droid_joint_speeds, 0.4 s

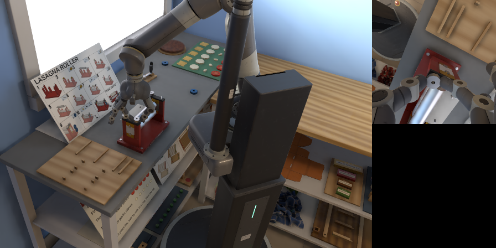R joints -57 8 6 125 -16 57 -16, 244 356 1029, -1 -2 -100, 43 90 -2, 19, tips 0 -24 175, 30 95 177, 0 19 177, -30 94 176. Torso joints 778. Base. Camera -822 657 1870, 71 -35 -62, -38 -92 8

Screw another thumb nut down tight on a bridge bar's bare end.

[-0.09, -0.01, -0.13, 0.02, 0.08, -0.02, 1.83, 0.97, 0.000, 0.000, 0.000, 0.000, 0.000, 0.000, 0.000, 0.000, 0.000, 0.000, 0.000, 0.000, 0.000, 0.000, 0.000, 0.000]
